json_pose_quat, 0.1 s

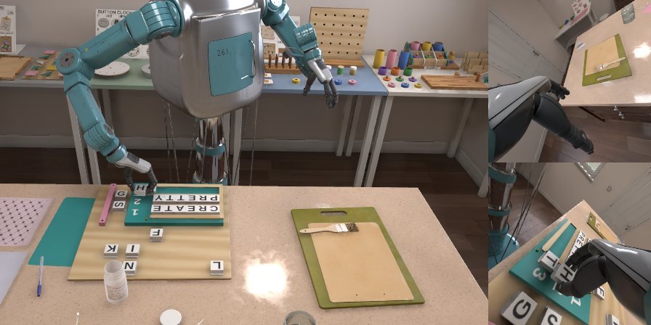R 173 -428 70, 0 0 -100, 66 75 0, 32, tips 16 23 125, 21 70 125, 4 70 125. L 368 180 290, 0 0 -100, -100 0 0, 96, tips 15 12 123, 21 -106 124, 4 -106 125. Base. Camera 1261 -1027 960, -60 59 -54, 67 74 5
{"right": {"position": [0.173, -0.428, 0.070], "rotation": [0.002, 0.350, 0.937, -0.001], "gripper": 0.032, "thumb": [0.016, 0.023, 0.125], "index": [0.021, 0.070, 0.125], "middle": [0.004, 0.070, 0.125]}, "left": {"position": [0.368, 0.180, 0.290], "rotation": [0.000, 0.707, -0.707, 0.000], "gripper": 0.096, "thumb": [0.015, 0.012, 0.123], "index": [0.021, -0.106, 0.124], "middle": [0.004, -0.106, 0.125]}, "base": [0.000, 0.000, 0.000]}

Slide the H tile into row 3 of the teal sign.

{"right": {"position": [0.129, -0.431, 0.066], "rotation": [0.003, 0.335, 0.942, 0.001], "gripper": 0.017, "thumb": [0.016, 0.030, 0.123], "index": [0.021, 0.066, 0.124], "middle": [0.004, 0.067, 0.124]}}
